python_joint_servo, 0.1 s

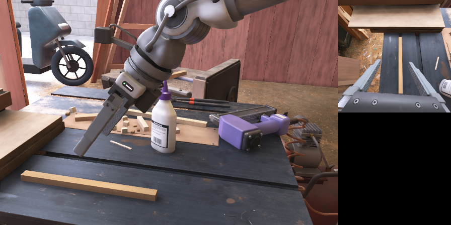R joints -68 73 -63 80 -98 -35 -19, 635 359 907, 56 13 -82, 12 -99 -7, 80. Torso joints 317. Camera 366 737 1134, 32 -87 -37, -93 -36 4
arm.servo_j([-1.190, 1.272, -1.095, 1.392, -1.709, -0.608, -0.329])
arm.gripper.move(0.080)
torso.move(0.317)

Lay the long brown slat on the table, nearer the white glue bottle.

arm.servo_j([-1.170, 1.292, -1.152, 1.373, -1.745, -0.757, -0.343])
torso.move(0.318)
